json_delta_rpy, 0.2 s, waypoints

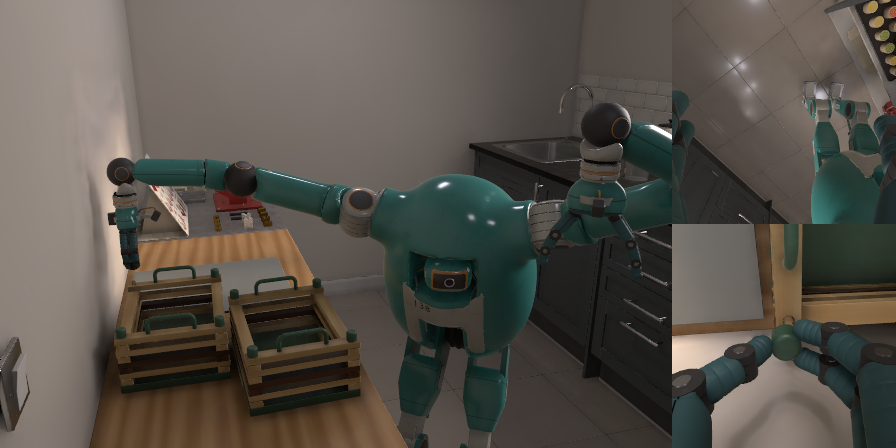R 338 -770 995, 6 4 -100, 78 62 7, 13, tips 0 -16 145, 12 14 146, -12 14 146. L 399 313 1169, 0 0 -100, 0 -100 0, 126, tips 0 75 145, 12 -74 147, -12 -74 147. Base. Camera 1432 306 1552, -87 -39 -31, -41 91 -2

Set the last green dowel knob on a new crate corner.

{"right": {"position": {"x": 10.0, "y": -2.1, "z": -16.3}, "rotation": {"roll": -0.1, "pitch": -0.1, "yaw": -0.1}, "grip": 0.00, "thumb": {"thumb_x": 0.0, "thumb_y": 7.6, "thumb_z": -2.9}, "index": {"index_x": 0.0, "index_y": -5.8, "index_z": -1.7}, "middle": {"middle_x": 0.0, "middle_y": -5.5, "middle_z": -1.9}}, "left": {"position": {"x": -0.2, "y": 0.1, "z": -0.1}}}
